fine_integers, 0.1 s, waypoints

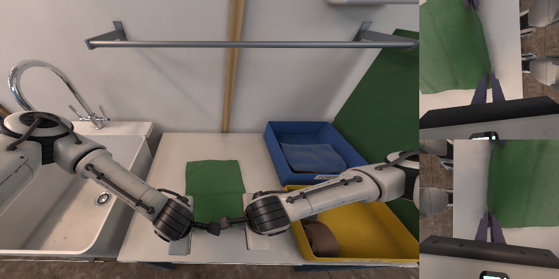R 286 -120 801, 16 -1 -99, 99 -2 16, 8. L 280 70 800, 17 -1 -99, -99 3 -17, 13. Base. Head 0 45. Camera 151 0 1359, 71 0 -71, 0 -100 0
28626,-12039,80122,21496,21130,1680,839,27975,7004,80020,-21050,21610,-1863,1259,0,0,0,-3,7870

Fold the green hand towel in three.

28760,-12038,80106,21496,21113,1708,539,28110,7010,80012,-21070,21591,-1883,960,2,-3,-2,16,7870
